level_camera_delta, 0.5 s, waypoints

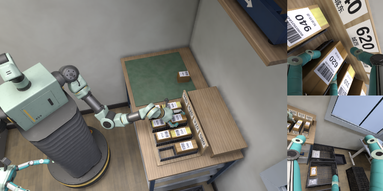R -399 834 166, 93 35 -11, -13 5 -99, 142, tips 0 -82 147, 71 41 147, -71 41 147. L 212 1213 646, 75 64 17, 62 -77 15, 73, tips 0 48 147, 34 -28 146, -33 -25 146. Base. Camera 1317, -1 83 56, 100 1 0

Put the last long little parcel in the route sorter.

R500500500500500500500m500500500 L500500501500500500506t500500500i507503500m496497500 B500500500
